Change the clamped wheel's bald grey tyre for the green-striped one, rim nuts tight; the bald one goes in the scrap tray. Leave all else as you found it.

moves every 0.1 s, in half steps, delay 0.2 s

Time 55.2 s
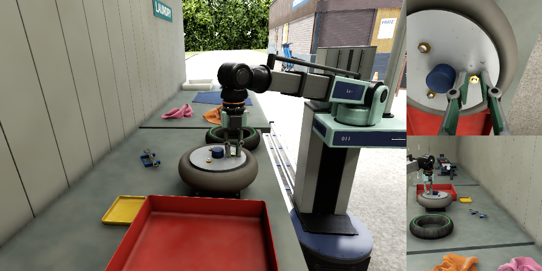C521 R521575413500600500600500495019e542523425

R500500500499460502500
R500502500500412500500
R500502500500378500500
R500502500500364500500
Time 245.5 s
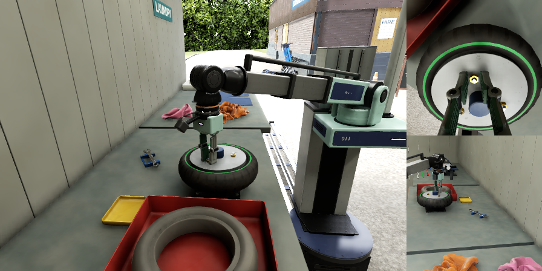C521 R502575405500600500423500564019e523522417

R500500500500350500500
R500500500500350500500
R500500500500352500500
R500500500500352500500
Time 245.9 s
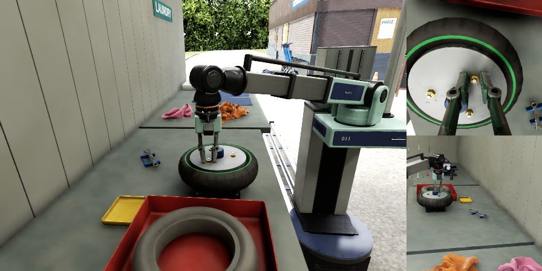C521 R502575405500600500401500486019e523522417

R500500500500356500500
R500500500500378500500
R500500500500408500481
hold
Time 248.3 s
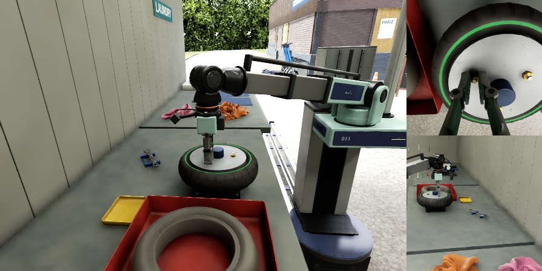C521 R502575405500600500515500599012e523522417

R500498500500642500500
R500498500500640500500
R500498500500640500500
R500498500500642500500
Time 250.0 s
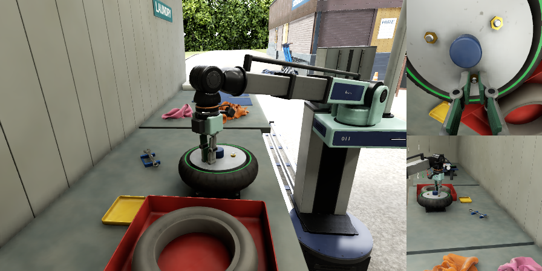C521 R502575405500600500569500428012e523522417

R500498500500488500500
R500500500500452500500
R500500500500412500500
R500500500500380500500
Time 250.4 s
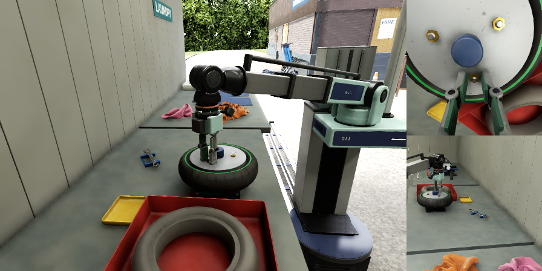C521 R502575405500600500573500431022e523522417

R500500500500366500500
R500500500500360500500
R500500500500360500500
R500500500500358500500
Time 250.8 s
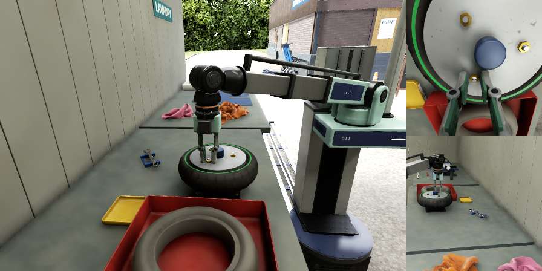C521 R502575405500600500598500480019e523522417

R500500500500360500500
R500500500500360500500
R500500500500360500500
R500500500500358500500
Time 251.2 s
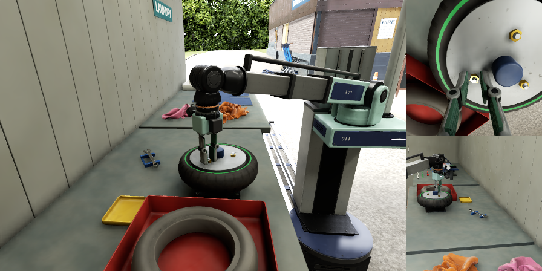C521 R502575405500600500577500564019e523522417

R500500500500358500500
R500500500500358500500
R500500500500360500500
R500500500500360500500
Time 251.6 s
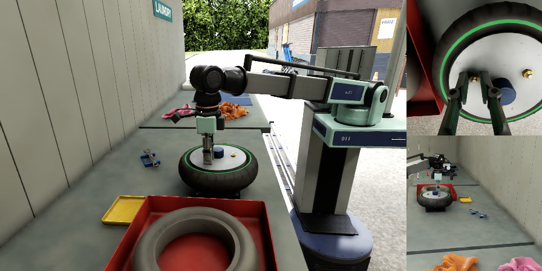C521 R502575405500600500508500600019e523522417

R500500500500360500500
R500500500500358500500
R500500500500358500500
R500500500500360500500
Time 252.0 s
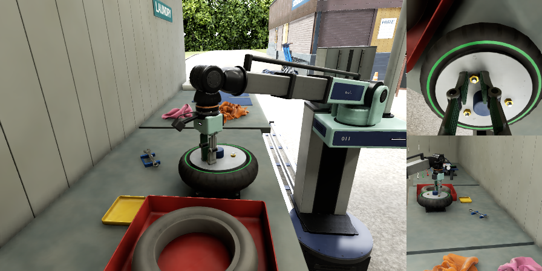C521 R502575405500600500443500582019e523522417

R500500500500364500500
R500500500500384500500
R500500500500410500481
R500500500500448500500
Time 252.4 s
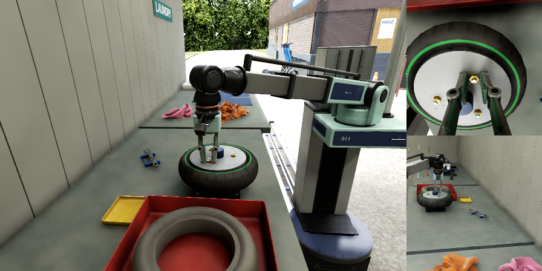C521 R502575405500600500400500508019e523522417

hold
R500500500500496500500
R500500500502510501500
R500500500502548501500
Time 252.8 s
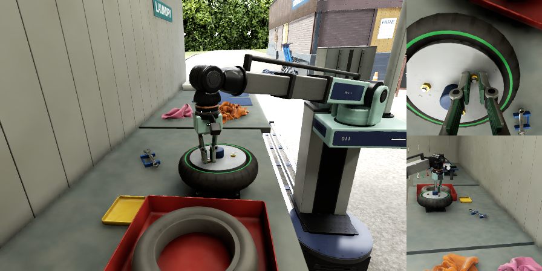C521 R502575405500600500403500478012e523522417

R500500500500588500500
R500500500500620500500
R500500500500634500500
R500500500500638500500
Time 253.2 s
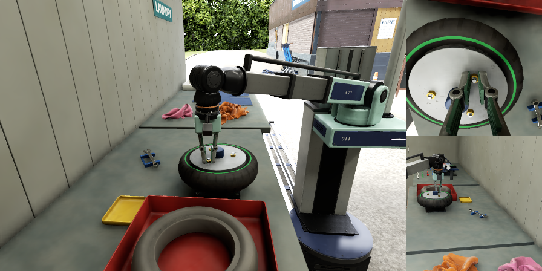C521 R502575405500600500400500499012e523522417

R500500500500640500500
R500500500500640500500
R500500500500640500500
R500500500500640500500
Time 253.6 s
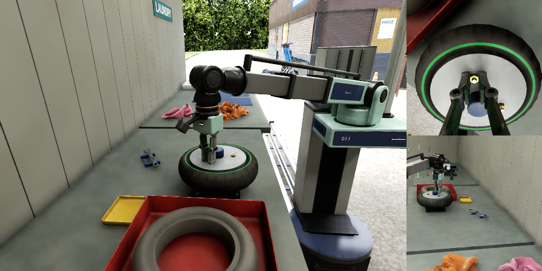C521 R502575405500600500434500575012e523522417

R500500500500640500500
R500500500500640500500
R500500500500640500500
R500500500500640500500
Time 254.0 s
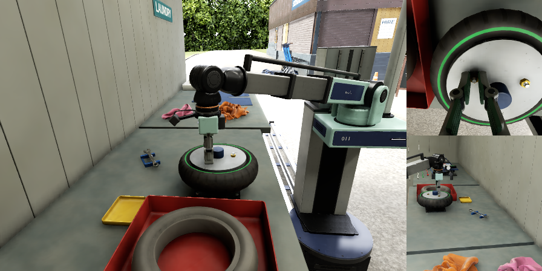C521 R502575405500600500507500600012e523522417

R500498500500640500500
R500498500500640500500
R500498500500632500500
R500498500500596500500
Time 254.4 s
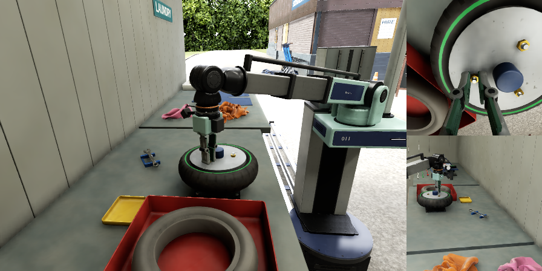C521 R502575405500600500576500565012e523522417

R500498500500554500510
R500498500500522500507
hold
hold
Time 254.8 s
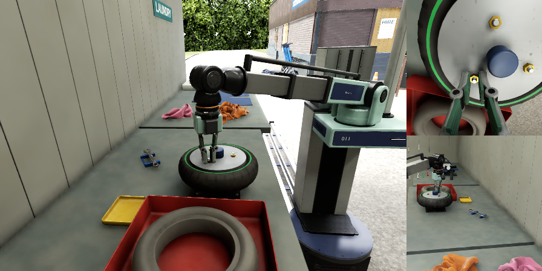C521 R502575405500600500598500522012e523522417

hold
hold
hold
hold
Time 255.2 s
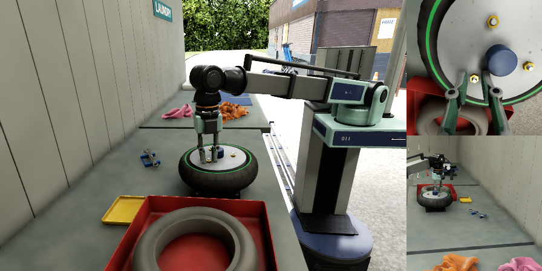C521 R502575405500600500598500518022e523522417

hold
R500478500
R498456503500498500507
R486438515500496500500
R468440531500494500500
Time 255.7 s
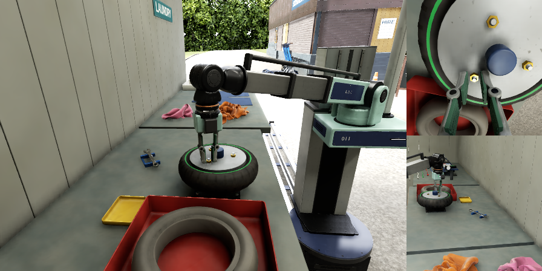C521 R502574405500600500598500518019e523522417

R442466556500492500500
R422494576500490500500
R411518590500490500500
R405530595500490500500
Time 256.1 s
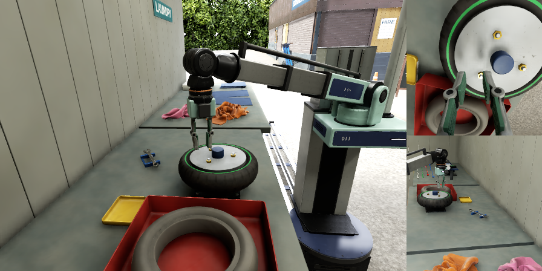C521 R496565411500600500598500522026e519514421

R403532597500488500500
R402532596500488500500
R402532596502488501500
R402532596502488501500
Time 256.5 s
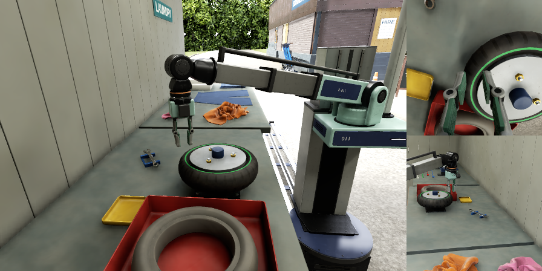C521 R483569424500600500596500527026e505517434

R403530597502488501500
R402532596500488500500
R403536594500488500500
R407542592500488500500
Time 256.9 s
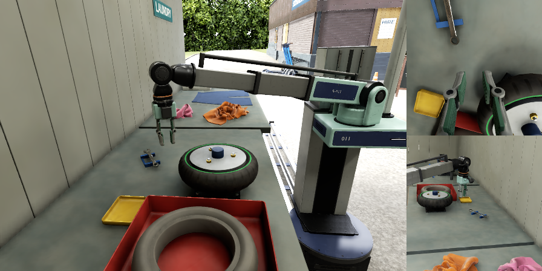C521 R465574442500600500594500535026e490521447

R421548577
R439550561502494501500
R462540537
hold
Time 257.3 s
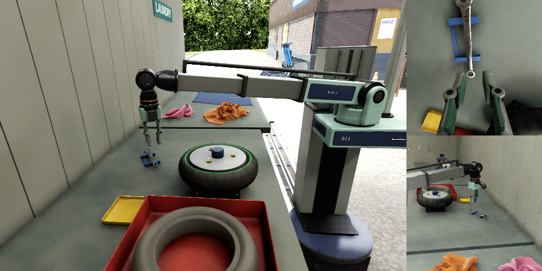C521 R450581456500600500592500540026e475527460

hold
hold
hold
R501522498
R501544498
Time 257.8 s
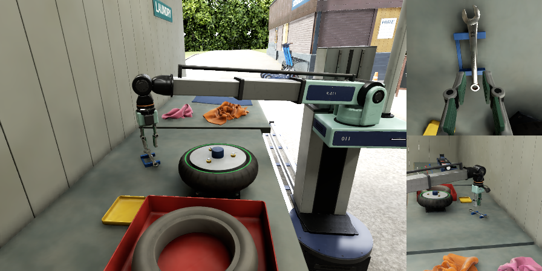C521 R446585460500600500591500541026e471531464

R501562498
R501564498
R501554498
R500544500
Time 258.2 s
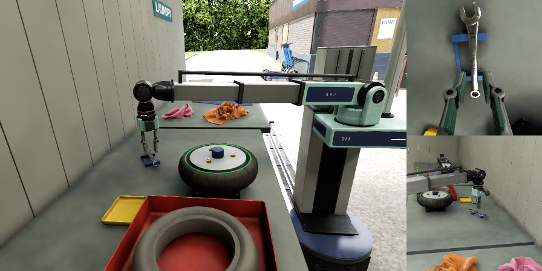C521 R447592459500600500591500541026e471536464

R500528500
hold
hold
hold
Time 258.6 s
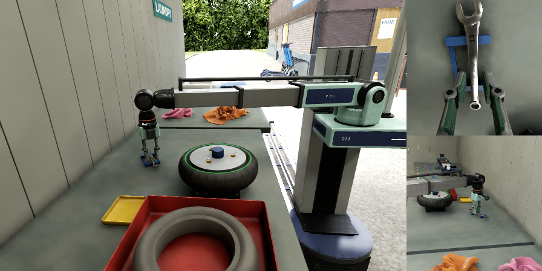C521 R447599459500600500591500541026e471543464

R500500500500500500474
hold
hold
hold
hold
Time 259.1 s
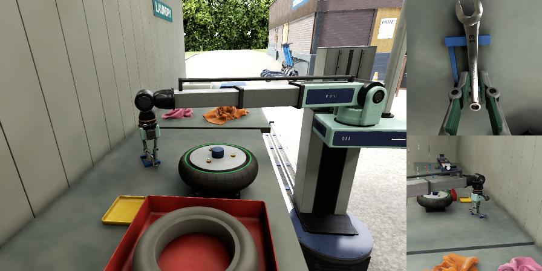C521 R447599459500600500591500541015e471543464

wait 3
R500484500498494499500
R502468501498482499500
R510448499500454500500
R523440498500424500500
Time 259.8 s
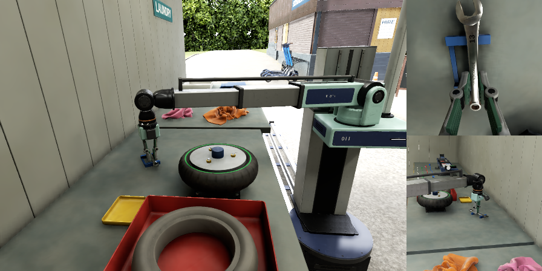C521 R447598459500600500591500543012e471543464

R542440494500398500500
R557446494500382500500
R566452493500374500500
R569458493500370500500
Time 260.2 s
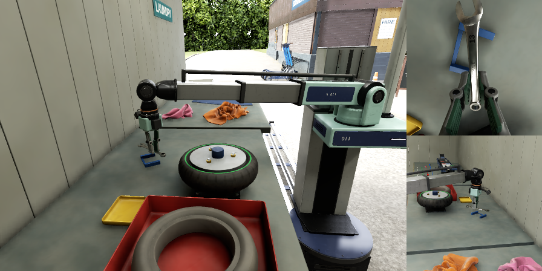C521 R451589459500600500565500576012e474535464

R569460493500370500500
R568460491500368500500
R568462491500368500500
R566464493500368500500
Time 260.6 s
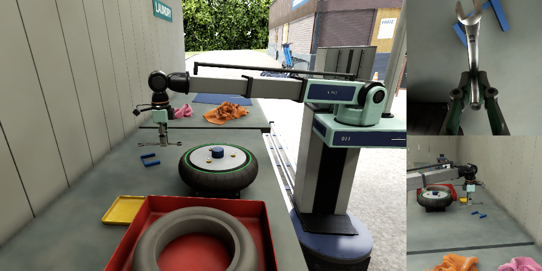C521 R462582458500600500497500600012e485529463

R566462493500370500500
R568460494500370500500
R569460493500370500500
R572460492500370500500
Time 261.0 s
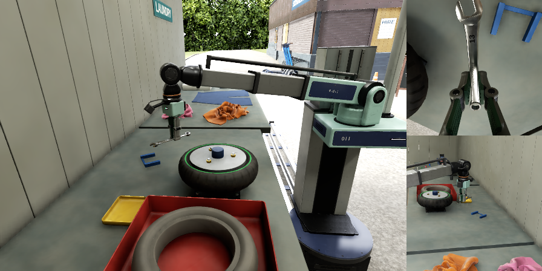C521 R473575456500600500430500572012e496523462

R578458491500372500500
R578462491500378500500
R562486493500404500500
R544516495500434500500
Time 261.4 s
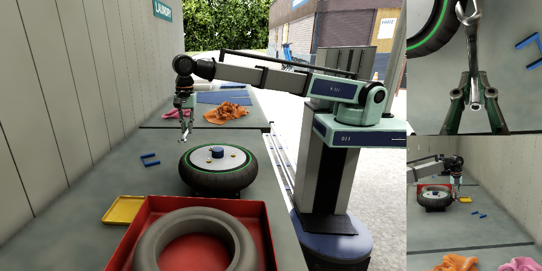C521 R485569455500600500400500507012e507518461

R523540498
R508546498501484498500
R501532498
R498518499
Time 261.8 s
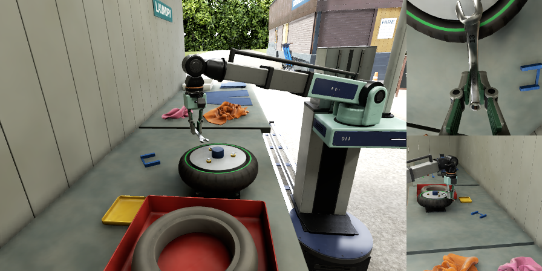C521 R492570454500600500404500472012e516518460

hold
hold
hold
R507502493499502502500
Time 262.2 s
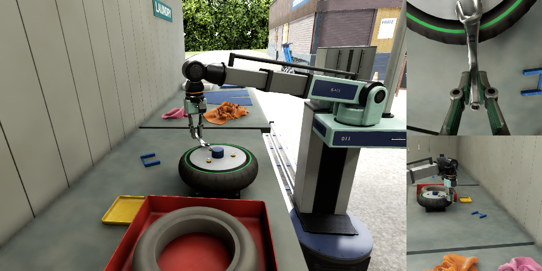C521 R492574454500600500405500469012e516522460

R513504484
R516504479
R515504481
R510502485
R507500490
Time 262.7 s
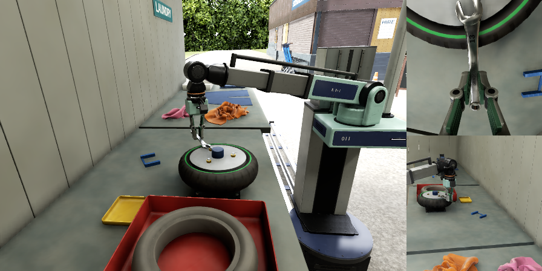C521 R494575452499600500405500470012e518523459

R505500496
hold
R506500499
hold
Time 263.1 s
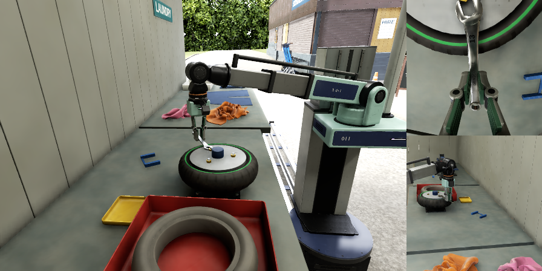C521 R495575450499600500405499470012e519523457

R505498496
R504498493
R504498493
hold
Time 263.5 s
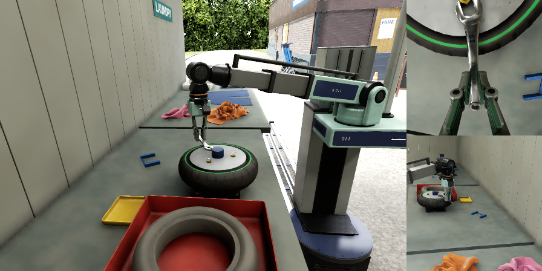C521 R495575450499600500404499470012e519523457

hold
hold
R503500495
R508500491
R519500493500514500500
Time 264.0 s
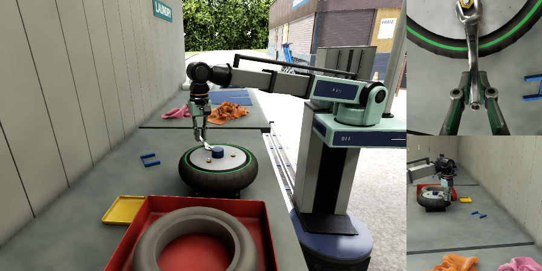C521 R496575449499600500405499470012e520523456

R529500500500530500500
R537500505498542499500
R541500503498548499500
R544500502499550497500
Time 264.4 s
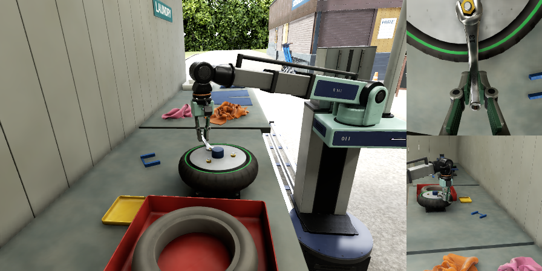C521 R499575449499600500402499480012e522523456

R544500498499552497500
R544500495498552499500
R544500491498552499500
R544500488498552499500
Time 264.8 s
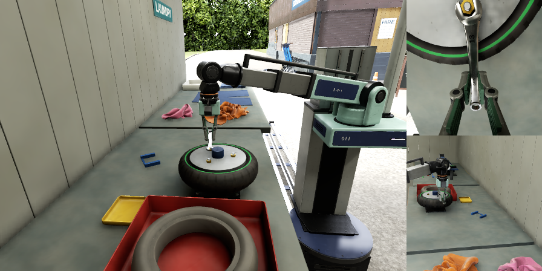C521 R505575449500600500400500508012e528523456

R543500485498552499500
R543500482498552499500
R542500480498552499500
R540502476498552499500
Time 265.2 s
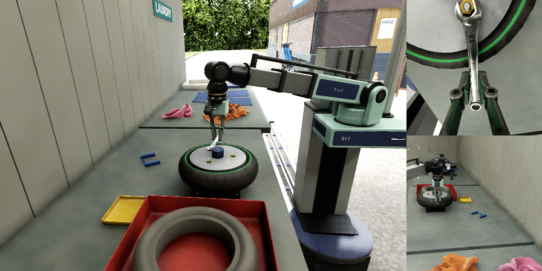C521 R512575448499600501406499535012e535523456

R539502473498552499500
R537502469497554498500
R535502468497554498500
R533502464497554498500
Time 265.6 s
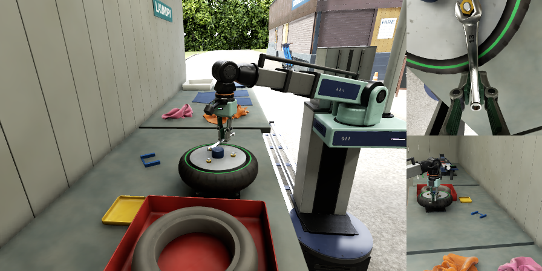C521 R518575445499600501420499560012e541523453

R530502462498554499500
R528502461497554501500
R526502457497554501500
R522502455497556501500
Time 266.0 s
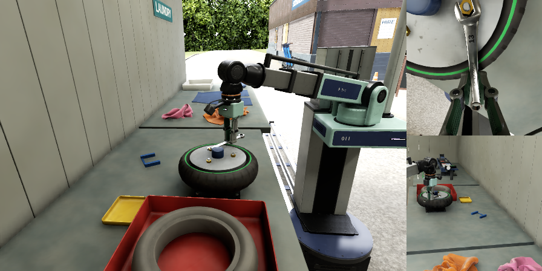C521 R523575441500600501440499580012e545523450

R519502453496556499500
R514502452496556499500
R512502453496552499500
R508502462496540499500
